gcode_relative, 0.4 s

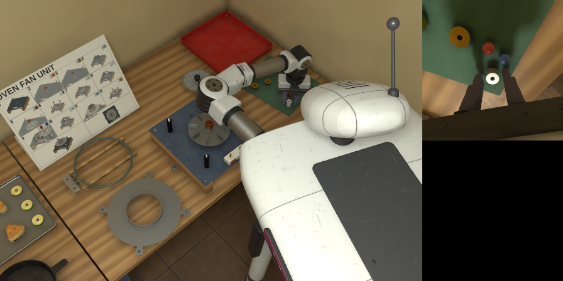R 666 -198 31, 0 0 -100, -38 -93 0, 31. Base. Camera -236 426 1311, 53 -18 -83, -32 -95 0

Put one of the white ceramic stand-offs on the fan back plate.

G91 G1 X-0.2 Y0.8 Z-6.7 A0.0 B0.0 C-0.3 S30.8
